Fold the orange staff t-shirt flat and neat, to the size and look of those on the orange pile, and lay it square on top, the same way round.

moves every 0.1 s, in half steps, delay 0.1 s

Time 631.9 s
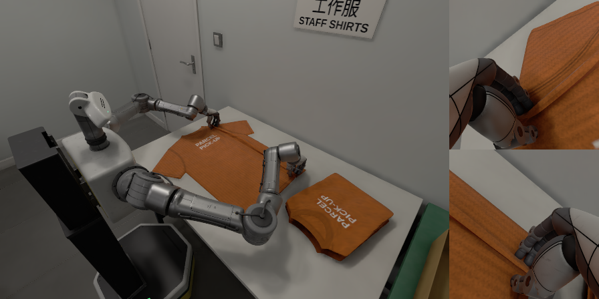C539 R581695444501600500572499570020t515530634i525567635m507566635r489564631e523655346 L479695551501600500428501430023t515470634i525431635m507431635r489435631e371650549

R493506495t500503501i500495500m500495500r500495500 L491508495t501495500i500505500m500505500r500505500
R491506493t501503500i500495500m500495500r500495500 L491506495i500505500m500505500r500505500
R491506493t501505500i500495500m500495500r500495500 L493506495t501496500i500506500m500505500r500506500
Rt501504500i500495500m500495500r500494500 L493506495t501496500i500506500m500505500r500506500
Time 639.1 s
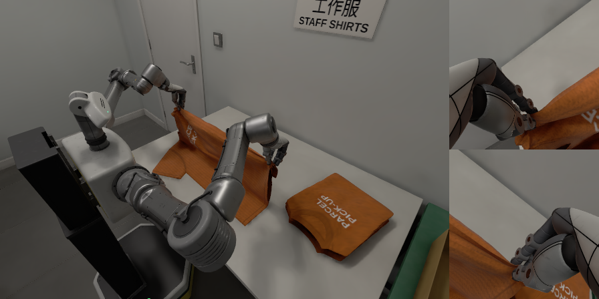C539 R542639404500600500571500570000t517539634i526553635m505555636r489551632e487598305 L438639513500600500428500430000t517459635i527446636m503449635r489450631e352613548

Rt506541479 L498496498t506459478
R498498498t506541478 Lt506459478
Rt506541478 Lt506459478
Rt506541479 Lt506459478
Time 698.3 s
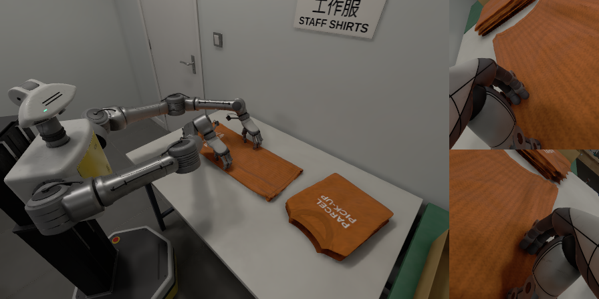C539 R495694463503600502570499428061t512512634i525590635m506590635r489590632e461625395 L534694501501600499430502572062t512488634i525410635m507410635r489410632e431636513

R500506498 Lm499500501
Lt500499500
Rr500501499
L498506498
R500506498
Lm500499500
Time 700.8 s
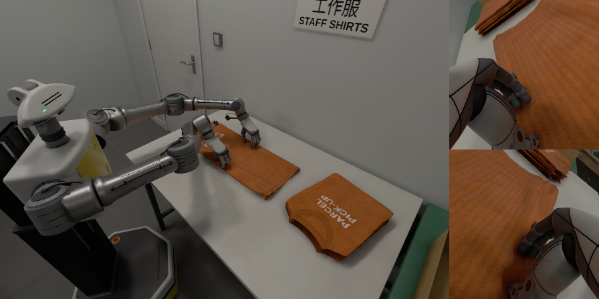C539 R493694465504600502570499428045t513519634i525580635m507580635r488579631e460625396 L532694503501600499430502572045t513481634i525419635m507420635r489422632e430636515

R492504503i500495500m500496500r500495500 L492506503i500505500m500505500r500506500
R492504503t501504500i500495500m500496500r500495500 L492506503t501497500i500505500m500505500r500506500
R494504503i499495500m500496500r500495500 L492506503t501497500i500505500m500505500r500506500
R494504503t500503501i499495500m500496501r500495500 L491506506t501497501i500505500m500505500r500506500
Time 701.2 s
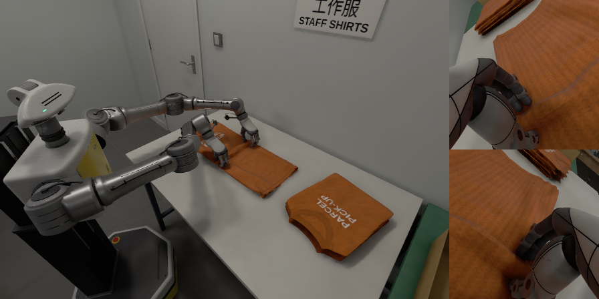C539 R492695466504600502570499428035t514524634i525575635m507575635r489573631e460626397 L531694503501600499430502572036t514477634i525425636m507425635r489429632e429636516

R494504503t500503501i500495500m500497501r500495500 L491506506t500497501i500505500m500505500r500506500
R492504503t500503501i500495500m500496501r500494500 L491508506t501497501i500506500m500505500r500506499
R492504503t501505500i500495500m500496500r500494500 L492508503t501496500i500506500m500505500r500506499
R494504503t501505500i500494500m500495500r500494500 L492508503t501495500i500506500m500505500r500506500
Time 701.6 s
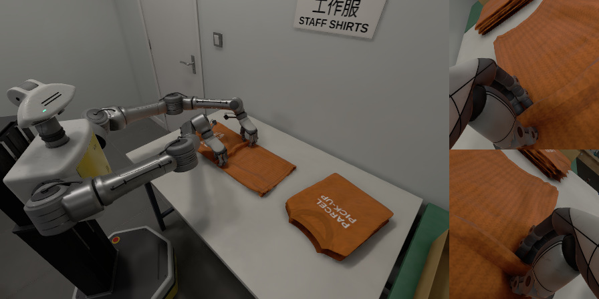C539 R491694467504600502570499428025t515528634i525569636m507570635r489567632e459626398 L530694504502600499430502572026t515472634i525430636m507431635r489436632e428636517

R494504503t501505500i500494500m500496500r500494500 L490508504t501495500i500507500m500505500
R494504503t501505500i500494500m500496501r500494500 L491506506t501495500i500507499m500505500r500505500
R494504503t501505500i500494500m500496501r500494499 Lt501495500i500507499m500505500r500506500
Rt501505500i500493499m500496500r500493499 L494508503t501495500i500508499m500506500r500506500
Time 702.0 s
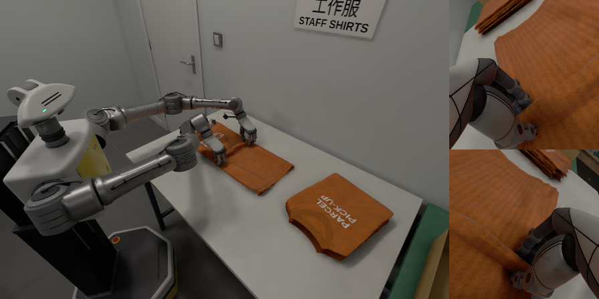C539 R491694467504600502570499428014t516534634i525563636m507565635r489561632e458626399 L529694505502600499430502572015t516467634i525436636m507436636r489442632e427636518

R496506501t501505500i500493499m500495500r500494499 Lt501495500m500506500
Rt501506500i500493499m500495500r500494500 Lt501494499i499507499m500507499
R498504500t500502499m500495500 Lt500498500i499507499m499502499
Ri499498499m500494500 Li499507499
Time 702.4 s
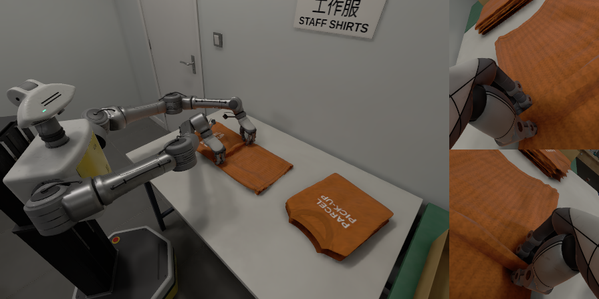C539 R490694468504600502570499428008t516536635i526559636m507560636r488555632e458626399 L529694505502600499430502572009t516466635i526441636m507440637r489448632e427636518

Rm500494499 Lt501496499i499505499m499503499
Rm500494499 Lt502480494i497510495m500507497
Rt502518495i498489496m499496497 Lt504466486i495517491m500511495
Rt504533487i496481492m499492495 L496506501t506456479i494523488m499513494
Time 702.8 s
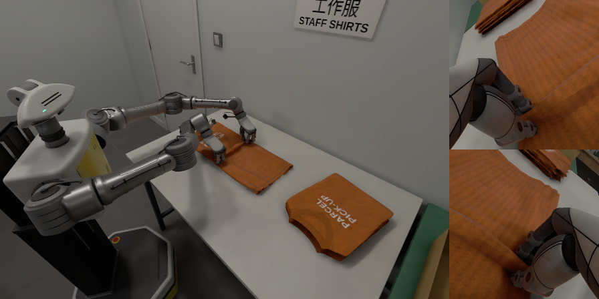C539 R490694468504600502570499428008t516533635i525558636m507556636r488553632e458626399 L529694505501600499430502572006t516466635i525445636m506442635r489448632e427636518

Rt506544479i494475488m499489493 Lt506457479m499512494
Rt506542479 Lt505459479
R497504496t506542479i492479489r501492496 Lt505459479m500513493
Rt506542480i493477489m498488494 Lt505459479i494524488
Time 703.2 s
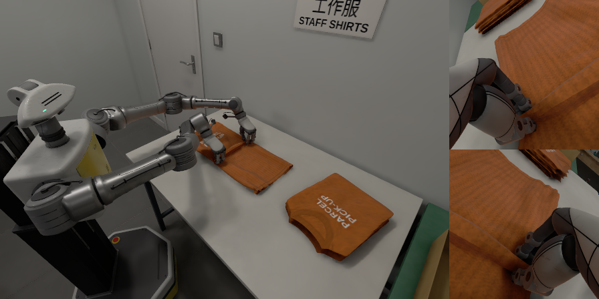C539 R490694468504600502570499428004t516536634i526555636m508557635r488554633e458626399 L529694506501600499430502572002t516462634i525444636m506443635r489447632e426636518

Rt506542480m497487494 Lt505459479
Rt506542479i493476488 Lt506458479m499514493
Rt506543479i493476488m498486493 Lt506458479
Rt506543479 Lt506458479
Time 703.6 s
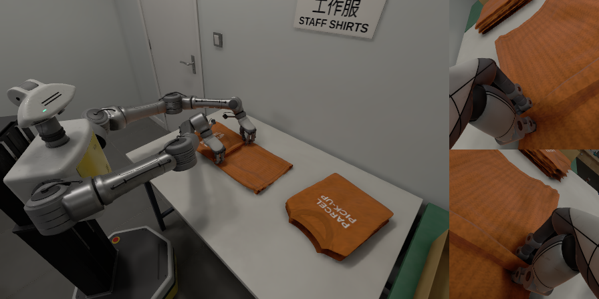C539 R490694468504600502570499428004t516536634i526556636m505557636r489552632e458626399 L529694506501600499430502572002t516462634i525445636m506443635r489447632e426636518

Rt506543479i493475488 Lt506458479i493524488
Rt506543479 Lt506458479
Rt506544479 Lt506458479i493525488m499515493
Rt506544479 Lt506458479
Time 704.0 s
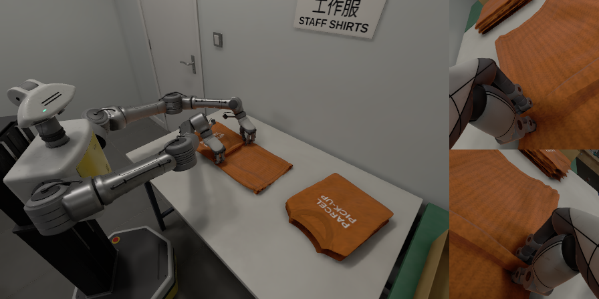C539 R490694468504600502570499428003t516536635i525555636m510556635r489552632e458626399 L529694506501600499430502572002t516462634i526445636m506443636r489447632e426636518

Rt506544478 Lt506458479
Rt506545478i493475487 Lt506457478
Rt506545478 Lt506456478i493524488
Rt506545478 Lt506456478
Rt506545478m496486493 Lt506456478
Rt506545478 Lt506456478
Rt506545478 Lt506457478
Rt506545478 Lt506456478
Rt506545478 Lt506456478
Rt506545478 Lt506456478
Rt506545478 Lt506457478
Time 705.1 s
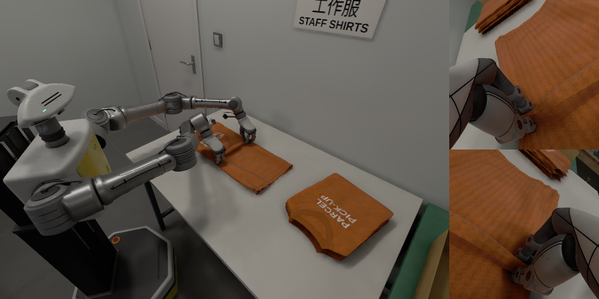C539 R490694468504600502570499428003t516536635i526555636m509556636r489552632e458626399 L529694506501600499430502572001t516462635i526446636m503445635r489449632e426636518

Rt506545478 Lt506457478
R498502500500500502500t506545478 L496504501502500502500t506457478
R494496503t506545478e497492509 L492498503t506457478
R491490506503500504500t506545478e497480507 L489492506503500504500t506457478
R487484506505500503500t506545478e497478507 L487486508505500503500t506457478
R487480506505500505500t506545478e497480505 L487480508505500505500t506457478
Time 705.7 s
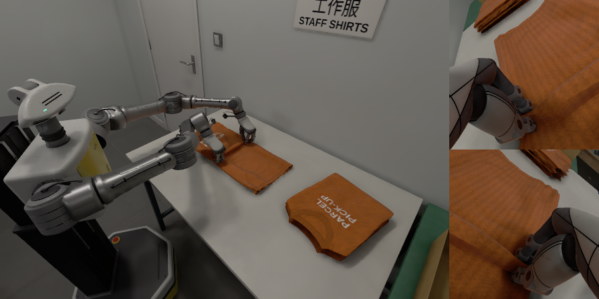C539 R490694469502600503570500428003t516536635i526555636m509556636r489552632e458624400 L528694507500600500430500572001t516462635i526446636m503445635r489449632e426635519

R489476506505500505500t506545478e495478505 L487476508505500505500t506457478e509490494
R489474506505500505500t506545478e491470508 L487472508505500505500t506457478e505488495
R487474508507500505500t506545478e492474503 L487472508507500505500t506457478e503488495
R488468510507500505500t506545478e496480503 L487468508507500505500t506456478e506482497
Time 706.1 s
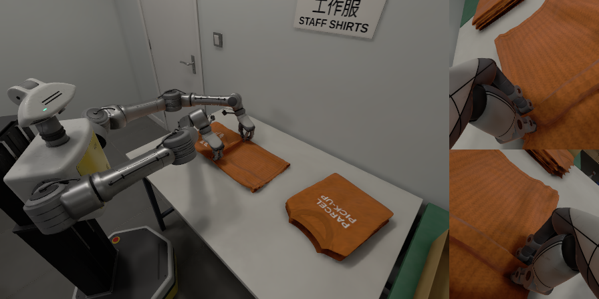C539 R487690471499600506570505428004t516536635i525555636m509556636r489552632e457618400 L526690509496600504430495572001t516463635i525446636m503445636r489449632e425632520

R487468508507500507500t506545478e498486500 L487470506507500507500t506457478e505480493
R487470506505500507500t506545478 L487468508507500507500t506457478
R487468508507498507500t506545478 L488464510507500507500t506457478
R487466508507498507500t506545478 L486466511507500507500t506457478
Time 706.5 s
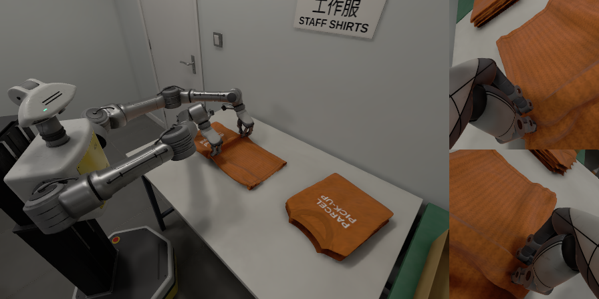C539 R485684473495599510569511429004t516535635i525554636m509556636r489552632e457613400 L524684511492599508431489571001t516462635i526446636m503445635r489449632e425628520

R489464506507500507500t506545478 L487464508507500507500t506457478
R489462506507500507500t506545478 L489464506508500509500t506456478
R491464506507500507500t506545478 L490462504508500509500t506456478
R491464506508500509500t506545478 L490462504507500507500t506456478
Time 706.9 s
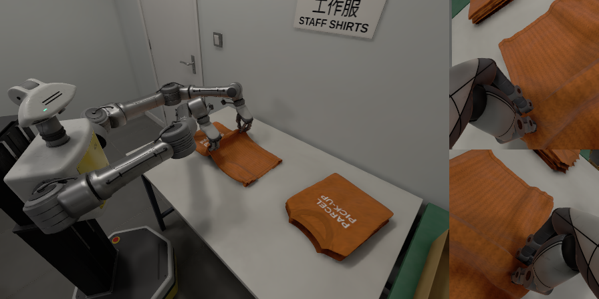C539 R482677476490598515569518430004t516535635i525554636m509556636r489552632e458610398 L521677514487598513431482570001t516463635i526446636m503445635r489449632e425623520

R490464504508500509500t506545478 L490462504507500507500t506456478
R490462504507500505500t506545478 L490462504507500507500t506456478
R492462503505500503500t506546478 L490464504t506456478
R492464503t506546478 L492464503t506456478m503514493
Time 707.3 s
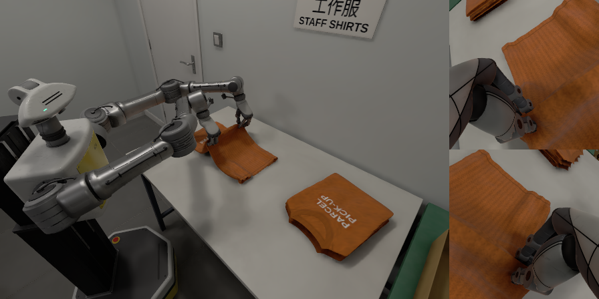C539 R481669477485597520568525431004t516535635i525554636m509555636r489552632e459607397 L520670515482597518433475569001t516462635i526446636m503445635r489449632e427619518

R492466501t506546478 L492466503t506456478
R494468501t506546477e489482506 L492466501t506456477
R496470501t506546477e485474509 L494468501502500500500t506456477m504513493
R494472499t506546477e485474509 L494470499t506456477
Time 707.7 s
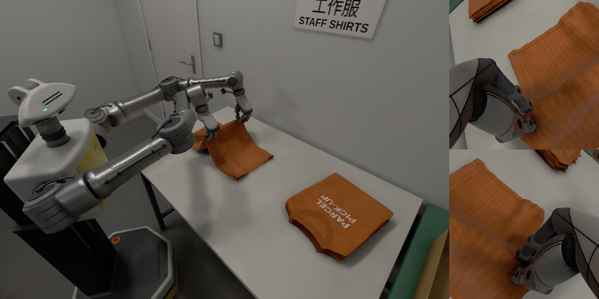C539 R480663479484597521568526431004t516535635i525554636m509555636r489552632e457603397 L519663517482597518433474569000t516462635i526446636m502446635r489451631e426616519

R494472499t506546477e485476509 L494472499t506456477
R496474499t506546477e487482508 L496474499t506456477
R498476498t506546477 L498476498t506456477
R498482498t506546477 L498482498t506456477
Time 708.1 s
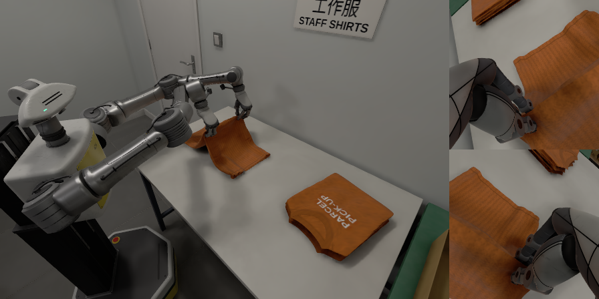C539 R479658479484597521568526431004t516535635i525554636m509555636r489552632e455597398 L518658517482596519433474569000t516462635i526446636m502446635r489450631e426613518

Rt506546477 Lt506456477
Rt506546477 Lt506456477
Rt506546477 Lt506456477
Rt506546477 Lt506456477
Rt506546477 Lt506456477
